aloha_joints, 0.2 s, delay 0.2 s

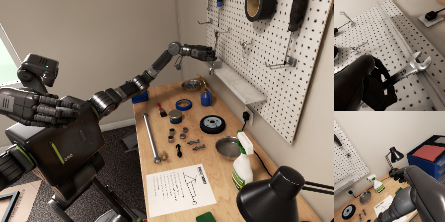R joints 123 43 -46 117 99 -88 115, 284 -52 563, 10 82 -56, 99 -12 1, 96, tips 15 -12 123, 21 106 124, 4 106 125, -13 107 122, -28 104 102. L joints 143 108 -96 85 83 -53 -93, 346 774 384, 54 80 -26, -83 56 -1, 6, tips 18 -32 107, 18 -61 109, 7 -44 65, -10 -41 59, -21 -41 53. Torso joints 324. Camera 795 -272 821, -52 65 -56, 83 55 -13
[2.496, 1.888, -1.677, 1.483, 1.443, -0.933, -1.623, 0.06, 0.018, -0.032, 0.107, 0.018, -0.061, 0.109, 0.007, -0.044, 0.065, -0.010, -0.041, 0.059, -0.021, -0.041, 0.053, 2.145, 0.758, -0.799, 2.039, 1.723, -1.530, 2.011, 1.00, 0.015, -0.012, 0.123, 0.021, 0.106, 0.124, 0.004, 0.106, 0.125, -0.013, 0.107, 0.122, -0.028, 0.104, 0.102, 0.324]

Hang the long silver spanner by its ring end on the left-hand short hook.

[2.497, 1.885, -1.678, 1.477, 1.454, -0.935, -1.632, 0.00, 0.016, -0.035, 0.105, 0.019, -0.055, 0.106, 0.007, -0.044, 0.067, -0.010, -0.042, 0.058, -0.021, -0.041, 0.053, 2.145, 0.758, -0.799, 2.039, 1.724, -1.530, 2.010, 1.00, 0.015, -0.012, 0.123, 0.021, 0.106, 0.124, 0.004, 0.106, 0.125, -0.013, 0.107, 0.122, -0.028, 0.104, 0.102, 0.324]
